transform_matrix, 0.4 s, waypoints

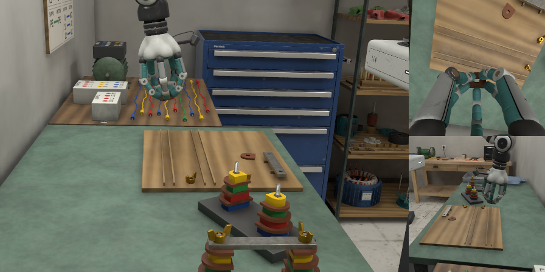R 652 -174 165, -17 4 -99, 59 81 -7, 25, tips 0 -18 145, 20 -7 146, 14 18 146, -12 17 146, -21 -8 146. Base. Camera 671 1071 451, -9 -95 -31, -100 9 4
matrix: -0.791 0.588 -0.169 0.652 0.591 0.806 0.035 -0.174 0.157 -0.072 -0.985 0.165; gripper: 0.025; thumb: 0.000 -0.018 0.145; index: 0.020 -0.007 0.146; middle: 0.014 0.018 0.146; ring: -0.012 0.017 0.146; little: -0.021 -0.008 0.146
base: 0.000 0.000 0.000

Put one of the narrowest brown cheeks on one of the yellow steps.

matrix: -0.446 0.890 -0.095 0.592 0.888 0.453 0.076 -0.023 0.111 -0.051 -0.993 0.189; gripper: 0.010; thumb: 0.000 -0.013 0.142; index: 0.006 -0.001 0.138; middle: 0.005 0.006 0.139; ring: -0.005 0.007 0.139; little: -0.007 -0.002 0.139
